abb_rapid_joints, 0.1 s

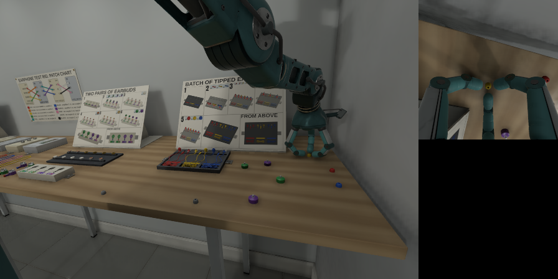R joints -28 48 32 11 -39 158, 610 288 4, 5 -3 -100, -74 -68 -2, 23, tips 0 -20 136, 17 10 137, -17 10 136. Torso joints 685. Base. Camera 195 -172 255, 20 93 -30, 97 -24 -10
MoveAbsJ [-28.0,47.6,31.9,11.1,-39.2,158.1], vmax, fine, tool0;
g_MoveTo 22.8;
Set_thumb [0.0,-19.8,135.9];
Set_index [16.9,9.7,136.5];
Set_middle [-17.1,9.9,136.1];
Set_torso [685.3];
Set_base [0.0,0.0,0.0];

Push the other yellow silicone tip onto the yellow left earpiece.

MoveAbsJ [-27.9,48.4,28.8,11.8,-36.8,157.2], vmax, fine, tool0;
g_MoveTo 22.9;
Set_thumb [0.0,-20.6,136.0];
Set_index [16.9,9.4,136.6];
Set_middle [-17.2,9.5,136.2];
